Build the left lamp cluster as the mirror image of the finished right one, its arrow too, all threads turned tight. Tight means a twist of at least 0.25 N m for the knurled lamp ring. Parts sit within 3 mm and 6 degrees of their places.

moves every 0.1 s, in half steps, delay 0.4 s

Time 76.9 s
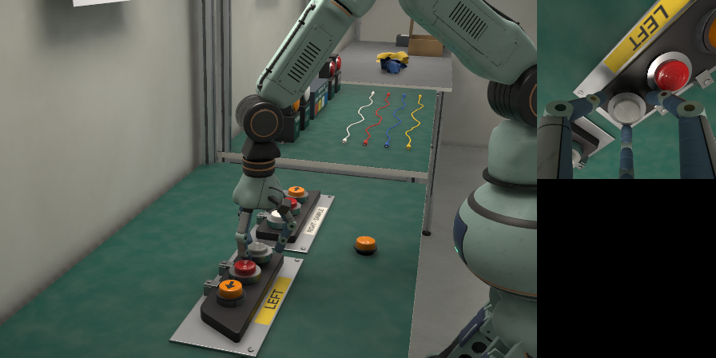C521 R495631503500600500406500467062t500461646i534520646m466520646e551504519

R500500500500390500500
R500500500500392500500
R500500500500392500500
R500500500500390500500
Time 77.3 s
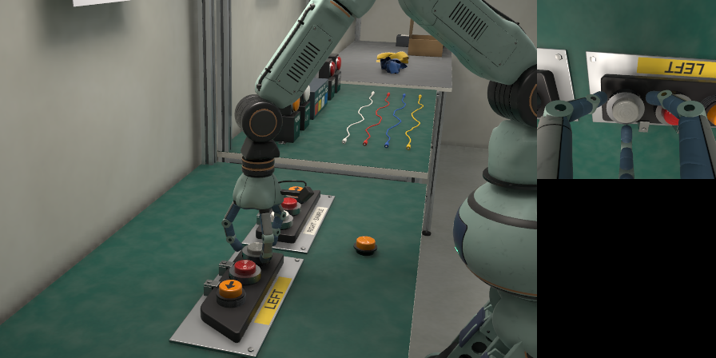C521 R495631503500600500450500413062t500461646i534520646m466520646e551504519

R500500500500390500500
R500500500499390498500
R500500500499390498500
R500504500498392501500
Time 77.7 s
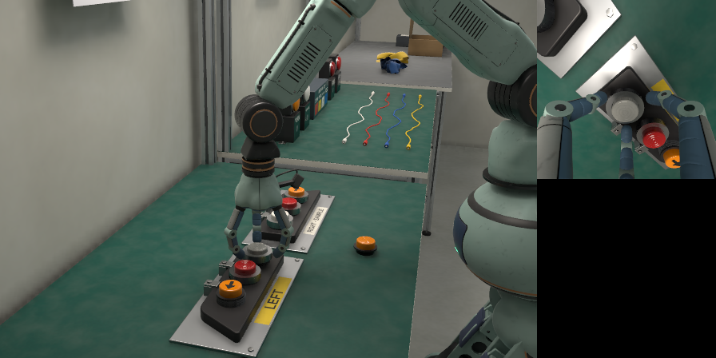C521 R495631503500600500538500408062t500461646i534520646m466520646e551504519

R500506500498394501500
R500506500500404500500
R500506500500422500500
R500504500500454500500
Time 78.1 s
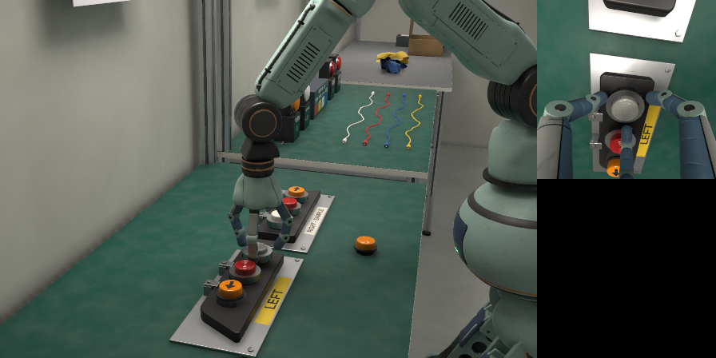C521 R495632503500600500594500465062t500461646i534520646m466520646e551504519

R500502500
hold
hold
Rt500504500i496498500m504498500
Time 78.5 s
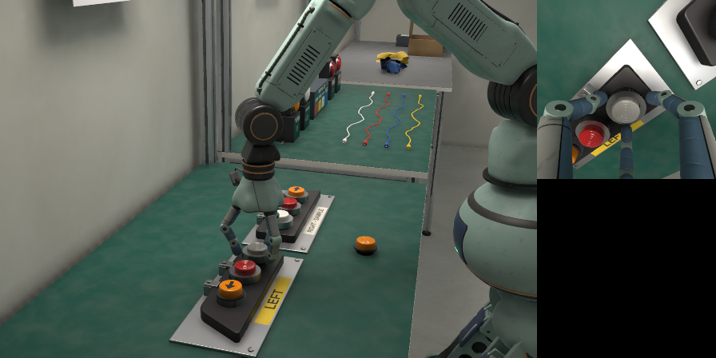C521 R495633503500600500599500511062t500461646i534520646m466520646e550505519

hold
Ri496498500m504497500
Rt500499500i496497500m504497500
Ri501500500m504498500
Rt500505499i494496498m505497498
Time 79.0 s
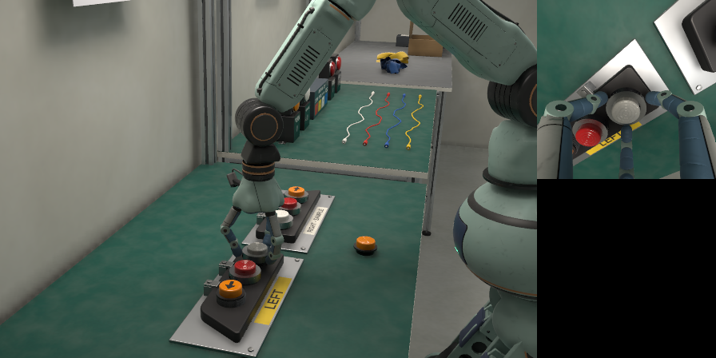C521 R495633503500600500599500511057t500463646i532519646m469518646e550505518

Rt500511498i487492496m512493496
Rt500516496i481489493m517490493
R500500500500516500500
R500500500500548500500
R500500500500576500500
R500500500500596500500
